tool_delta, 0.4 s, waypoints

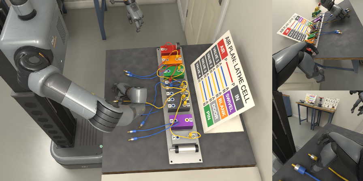R -158 1126 677, -45 89 -7, -22 -4 97, 39, tips 18 8 116, 27 84 117, 6 44 75, -13 40 67. L -53 1015 1089, 0 100 1, -59 -1 80, 39, tips 17 -8 116, 27 -85 117, 6 -44 75, -13 -40 66. Base. Camera 1137, -4 84 54, 100 5 0

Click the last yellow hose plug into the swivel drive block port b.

R499513501500500500500t498500499i500500500m500500500r500500500 L500500500500500500501t500501500i500500500m500500500r500500499 B500500500
